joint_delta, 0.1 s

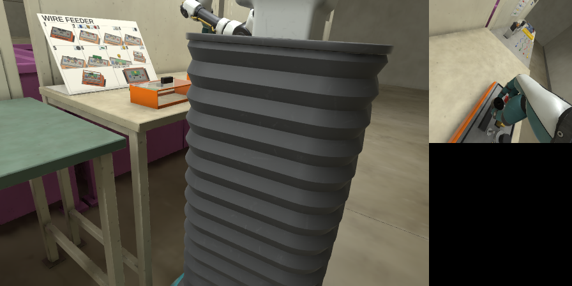R joints 35 29 76 -13 -102 70, 485 -546 1014, 0 -1 -100, 1 -100 1, 16, tips 15 24 124, 15 65 126, 7 45 63, -10 43 56, -22 42 51. Torso joints 417. Base. Camera -189 578 1089, 44 -81 -38, -86 -50 6

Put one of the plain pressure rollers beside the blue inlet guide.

R501502496502502500485t501518495i503482494m500499500r500500500l500500500 B511551465
